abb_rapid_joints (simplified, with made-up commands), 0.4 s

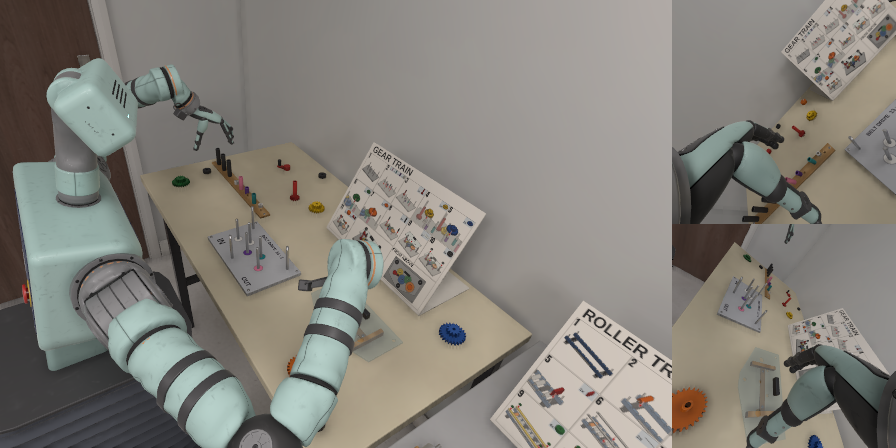R joints 29 85 2 119 130 -86 8, 436 -299 189, 0 0 -100, 57 82 0, 81, tips 13 -10 103, 18 89 104, 3 90 105. L joints 44 88 4 132 121 -116 92, 423 303 264, 0 0 -100, -100 0 0, 81, tips 13 10 103, 18 -89 104, 3 -89 105. Torso joints 183. Base. Camera 58 -768 807, 49 65 -59, 82 -56 7
T_ROB_R: MoveAbsJ [28.7,85.0,2.1,118.7,130.0,-85.9,8.4], v10, fine, tool0;
T_ROB_R: g_MoveTo 80.6;
T_ROB_R: Set_thumb [12.7,-10.5,103.3];
T_ROB_R: Set_index [17.8,89.2,104.2];
T_ROB_R: Set_middle [3.4,89.7,105.2];
T_ROB_L: MoveAbsJ [43.8,87.5,4.4,132.0,121.4,-115.8,91.5], v10, fine, tool0;
T_ROB_L: g_MoveTo 80.6;
T_ROB_L: Set_thumb [12.7,10.3,103.3];
T_ROB_L: Set_index [17.8,-89.0,104.3];
T_ROB_L: Set_middle [3.4,-89.5,105.3];
Set_torso [183.3];
Set_base [0.0,0.0,0.0];

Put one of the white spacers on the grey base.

T_ROB_R: MoveAbsJ [21.3,93.2,11.1,121.0,134.0,-79.2,5.1], v150, fine, tool0;
T_ROB_R: Set_thumb [12.6,-10.3,103.3];
T_ROB_R: Set_index [17.8,89.0,104.3];
T_ROB_R: Set_middle [3.4,89.6,105.3];
T_ROB_L: MoveAbsJ [51.6,96.4,7.6,129.2,132.2,-116.2,91.6], v100, fine, tool0;
Set_torso [141.9];
Set_base [0.1,0.0,0.0];
